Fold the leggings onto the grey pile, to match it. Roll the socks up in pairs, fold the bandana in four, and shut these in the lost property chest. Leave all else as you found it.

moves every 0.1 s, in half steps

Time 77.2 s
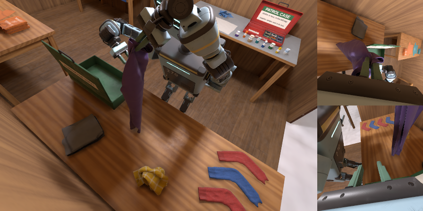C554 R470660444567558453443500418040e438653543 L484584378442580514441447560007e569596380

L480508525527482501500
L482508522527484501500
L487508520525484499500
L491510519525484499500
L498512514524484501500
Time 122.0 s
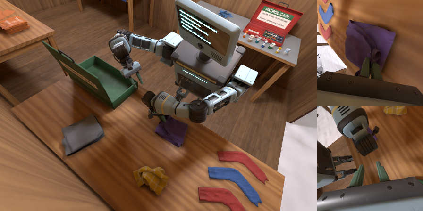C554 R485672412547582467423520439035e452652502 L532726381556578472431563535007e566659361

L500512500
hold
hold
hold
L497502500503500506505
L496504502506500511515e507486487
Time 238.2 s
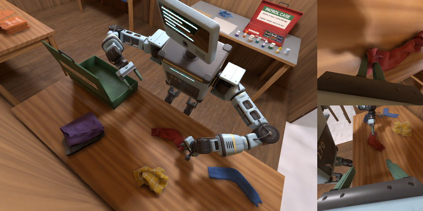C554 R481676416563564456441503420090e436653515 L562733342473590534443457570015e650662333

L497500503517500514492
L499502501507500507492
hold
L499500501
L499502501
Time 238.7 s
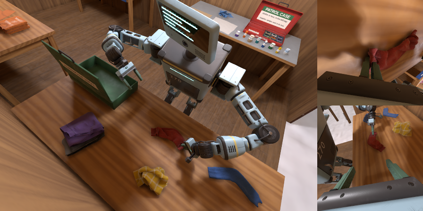C554 R481676416563564456441503420090e436653515 L562733342468586540446449567007e652663334

L499504501
L499504501
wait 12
L500502500
hold
L499504501
hold
hold
hold
hold
hold
hold
L500502500
hold
L499504501
hold
hold
hold
hold
hold
hold
L500502500
hold
L499504501
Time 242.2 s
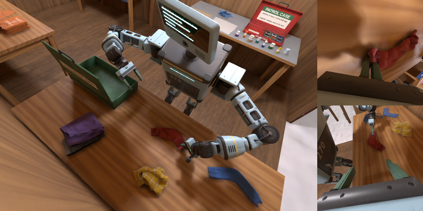C554 R481676416563564456441503419090e436653515 L562733342467586540446449567007e652663334

hold
hold
hold
hold
hold
L500502500
hold
L499504501
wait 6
L499498501493500493500
L499494501481500485500
L497490503477500481500
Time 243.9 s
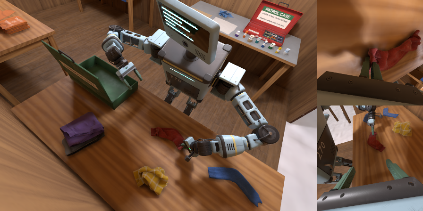C554 R481676416563564456441503420090e436653515 L562733342472590534444456570007e650662334

L497488503477500481500
L497488503477500481500
L497488503477500481500
L496490504477500481500
L495492506475500482500
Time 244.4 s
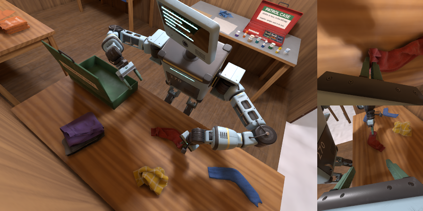C554 R481676416563564456441503419090e436653515 L561730343489598514438482576007e642659330

L495492506475500482500
L495492506477500481500e446484485
L495494506477500481500
L493494507477500481500
L493496507478500482500
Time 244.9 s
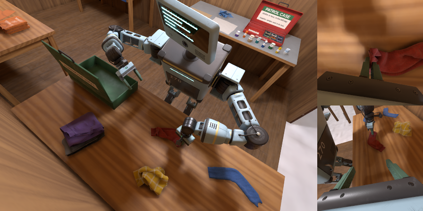C554 R481676416563564456441503419090e436653515 L559728345506599492437510577007e627656326

L493498507478500482500
L496498507477500481500
L493498507477500481500
L493500507477500481500
L496502507477500481500
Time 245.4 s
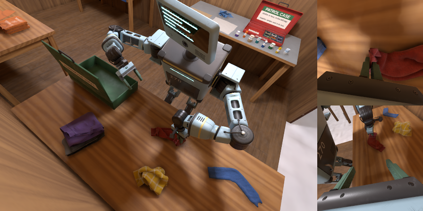C554 R481676416563564456441503419090e436653515 L558728347523593472441536572007e609655326

L497502506477500481500e431496509
L496502504477500481500e424482514
L494502503477500481500e419476520
L497502503477500481500e420476524
L499502501478500482500e426478527
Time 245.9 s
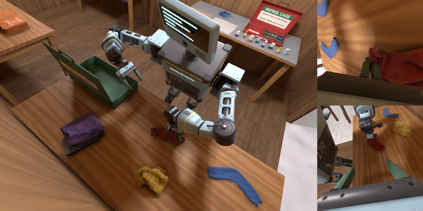C554 R481676416563564456441503419090e436653515 L557729348538580453450561562007e589651330

L499504501480500484500e433484528
L499502501485500489500
L500500500
hold
hold
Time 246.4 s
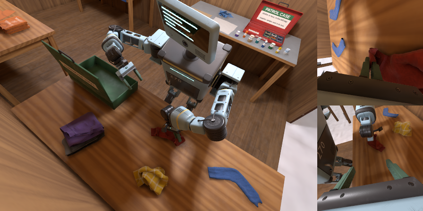C554 R481676416563564456441503419090e436653515 L557729348545571445455571555007e580650333

hold
hold
hold
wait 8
L499500501507500504505
L497502503513500509507
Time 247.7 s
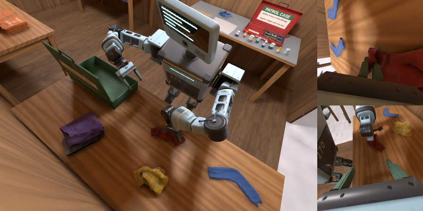C554 R481676416563564456441503419090e436653515 L557729349543574448453568557014e581649333

L496502504516500512500
L496500507517500514507
L495500509517500514500
L493500507516502512504
L493502507516500512500
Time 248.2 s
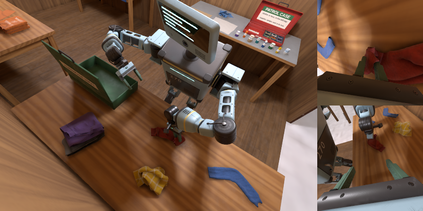C554 R481676416563564456441503419090e436653515 L555729350533585459447552566025e590648330

L492500509517500514504
L492500512517500514500e529494492
L491500513517500514504
L491500513517500514500
L492500512517500514500
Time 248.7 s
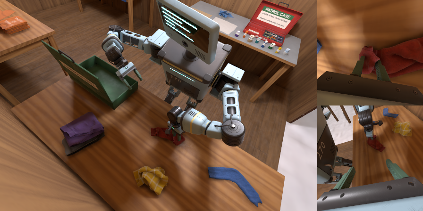C554 R481676416563564456441503419090e436653515 L553729353522594474441534573032e598648327

L493502510516500512500
L493502510515500511500
L492502509515500511500
L493502507515500514500
L495502506515500514500
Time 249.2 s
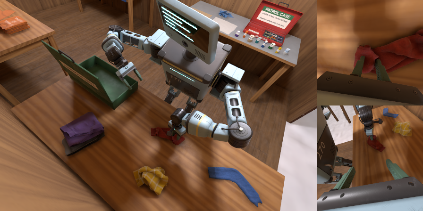C554 R481676416563564456441503419090e436653515 L551730356510599487438516577032e607650326

L496504507515500511500
hold
hold
hold
hold
L499490501503498503500
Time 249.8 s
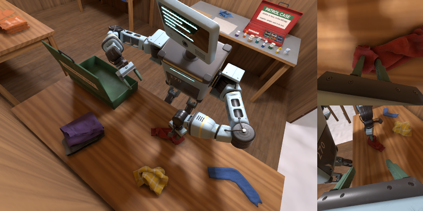C554 R481676416563564456441503420090e436653515 L550730356507599492438511577033e610651325

L499482501504498504500
L499482501506500505500
L500488500506500505508
L505494494509498508500
L512496490513496509515
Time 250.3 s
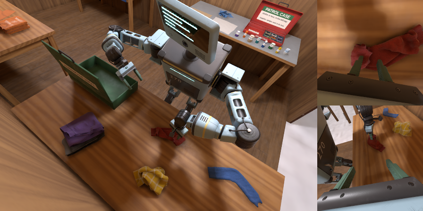C554 R481676416563564456441503419090e436653515 L550726356501600498436503577040e616650325

L524498484515496511500
L528498479513498512509
L525500479513498512500e565502509
L518500484513496509500
L508504491
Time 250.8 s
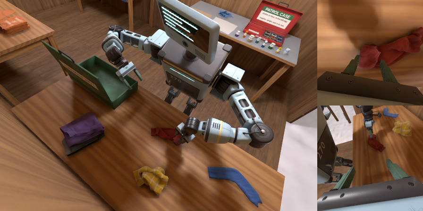C554 R481676416563564456441503420090e436653515 L556726352491599510435487575058e633651327

L503508497503500503500
L500516500
L500522500
L500528500
L500528500
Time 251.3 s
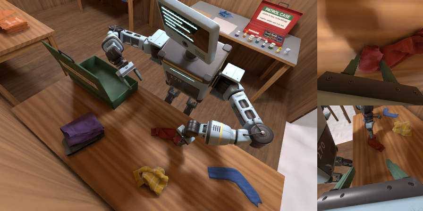C554 R481676416563564456441503420090e436653515 L557730351490599511435485574058e634654327

L500518500
hold
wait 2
L500500500
L500502500
L500504500
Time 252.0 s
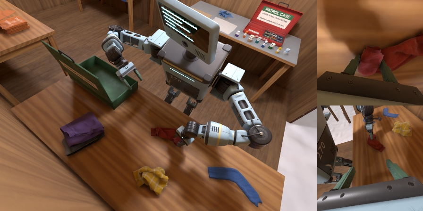C554 R481676416563564456441503419090e436653515 L557733351490599511435485574058e633655327

L499504501
L499504501
L500504500
L500504500
L500504500
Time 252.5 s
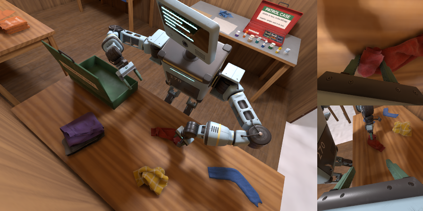C554 R481676416563564456441503419090e436653515 L556734351490599511435485574058e633656327

hold
hold
L499504501500500500494
L497504503503500500500
L495502506504500501495
L495502509504500504500
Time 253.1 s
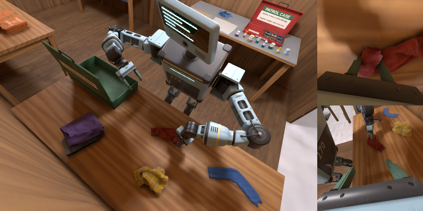C554 R481676416563564456441503419090e436653515 L556734352490599512435484574047e632656327

L493502507506500505494
L496502507506500505500
L496502504506500505494
L495502506507502504500
L495502506507500504494
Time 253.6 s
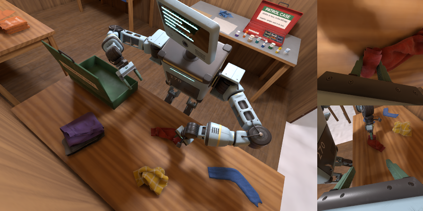C554 R481676416563564456441503419090e436653515 L555734353486598517436478573031e634657328

L493502507507500507500
L495502506507500507494
L493502507509500508500
L495502506510500510494
L495502506513500512500
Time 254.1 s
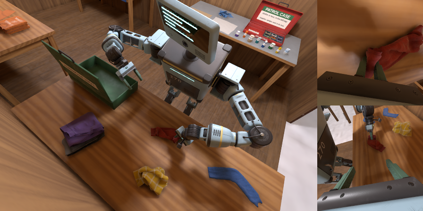C554 R481676416563564456441503419090e436653515 L554734355479595524437468571020e637658328

L497500503513500509490
L499502501506500505490
L499500501501500501494
L499502501500500500494
L500502500500500500495
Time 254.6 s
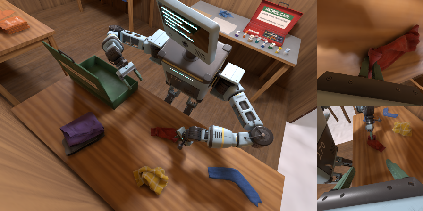C554 R481676416563564456441503420090e436653515 L553734355476593528439463570010e639660329

L500502500500500500495
L499502501500500500495
hold
hold
L500504500
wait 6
L500500500495496490500
L499496501489490482500
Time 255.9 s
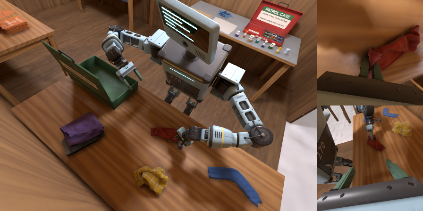C554 R481676416563564456441503419090e436653515 L553734355477594527437465569010e638659329

L497492500487488479500
L497490500487488479500
L497490503488488478500
L497492503488488478500
L494492503487488479500
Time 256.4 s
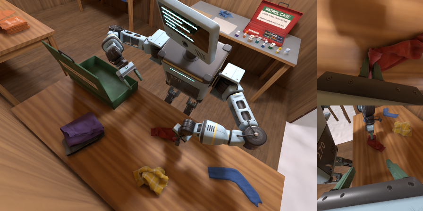C554 R481676416563564456441503419090e436653515 L553732356493599515426484565009e626656326

L494492503487488479500
L493492504488488478500e436480498
L493494504488488478500
L492494506487488479500
L493496507487488479500
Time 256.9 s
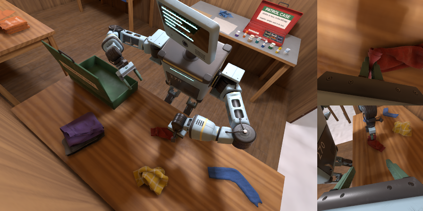C554 R481676416563564456441503419090e436653515 L551730357513599503417509556009e610652325

L493496507488488478500
L493496504488488478500
L493496504487488479500
L493496507487488479500
L493498507487488479500
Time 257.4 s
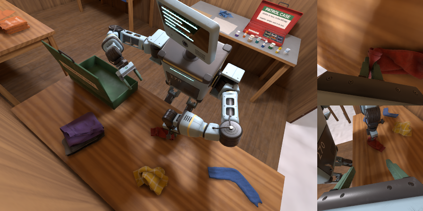C554 R481676416563564456441503419090e436653515 L549729359533594494416532544009e595651328

L493498504488488478500
L494500503489488479500
L495500506488488481500
L496500504487488479500
L496502504487488479500
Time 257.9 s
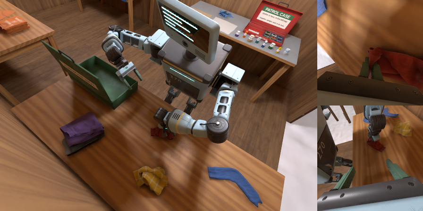C554 R481676416563564456441503419090e436653515 L547729360551585489420552530009e582652332

L496502504488488478500
L497502503488488478500e456504524
L497502500487488479500e457494526
L497500500488490481500e458488527
L499500501493494488500
